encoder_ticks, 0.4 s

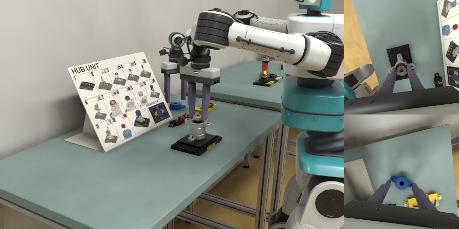R joints 97 36 -114 65 -76 75 -115, 580 -302 49, 0 0 -100, -63 -77 0, 76. L joints 105 27 -105 108 100 -78 -34, 408 78 109, 0 0 -100, 93 -38 0, 39. Torso joints 383. Base. Camera 182 1353 531, 23 -92 -31, -97 -25 2
3154,2462,751,2788,1183,2900,738,76,3242,2351,850,3272,3189,1162,1660,39,383,0,0,2048

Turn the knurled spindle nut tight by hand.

3154,2461,750,2788,1183,2900,738,76,3275,2340,811,3271,3213,1192,2268,39,383,0,0,2048
